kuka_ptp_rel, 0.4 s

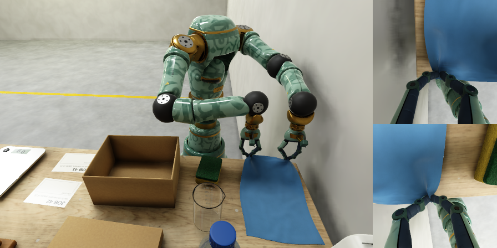R joints 60 49 -58 105 -116 100 4, 405 -200 44, 6 -7 -100, -72 -69 1, 0, tips 0 -11 94, 0 -2 94. L joints 82 -12 -82 38 -106 77 -86, 496 -112 44, 12 -13 -98, -72 -69 0, 0, tips 0 11 94, 0 2 94. Torso joints 398. Camera 681 -649 490, -66 51 -55, 62 78 -2

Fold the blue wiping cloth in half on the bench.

R: PTP_REL {A1 0.03, A2 0.03, A3 0.02, A4 -0.09, A5 0.02, A6 -0.02, A7 -0.11}
L: PTP_REL {A1 -0.04, A2 1.15, A3 -0.10, A4 2.33, A5 -0.12, A6 0.35, A7 1.16}
